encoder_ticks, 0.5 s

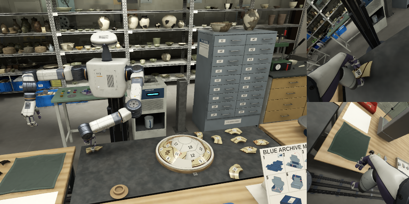R joints 82 80 -79 116 80 -80 36, 451 -371 213, -34 0 -94, 94 0 -34, 46, tips 15 16 124, 24 77 125, 7 78 125, -10 40 66, -22 39 60. L joints 65 7 -87 64 103 -90 -106, 452 -29 19, 0 2 -100, 95 31 0, 35, tips 16 -21 124, 24 -70 125, 6 -72 125, -10 -40 65, -21 -39 58. Torso joints 771. Base. Camera 1574 472 849, -91 -8 -40, -8 100 -2
2975,2958,1154,3368,2956,1143,2460,46,15,16,124,24,77,125,7,78,125,-10,40,66,-22,39,60,2788,2124,1063,2778,3218,1019,839,35,16,-21,124,24,-70,125,6,-72,125,-10,-40,65,-21,-39,58,771,0,0,2048

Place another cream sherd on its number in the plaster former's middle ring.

2976,2957,1155,3371,2955,1141,2463,46,15,16,124,24,78,125,7,78,125,-10,41,65,-21,39,60,2822,2213,1086,2920,3240,1004,910,20,16,-32,122,23,-64,124,6,-66,124,-10,-40,59,-21,-40,54,771,0,0,2048
